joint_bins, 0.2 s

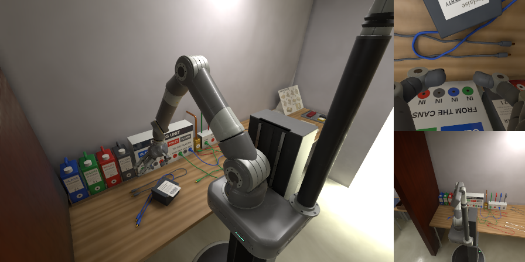R joints 86 39 5 109 1 30 -97, 174 -540 142, 14 -10 -98, 99 1 14, 38, tips 0 -32 158, 30 123 159, 0 30 160, -30 124 157. Torso joints 862. Base. Camera 448 278 841, -50 -72 -48, -82 58 -1

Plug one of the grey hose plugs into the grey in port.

127 131 131 125 121 130 118 64 128 128 128 128 128 128 128 128 128 128 128 128 128 128 128 128
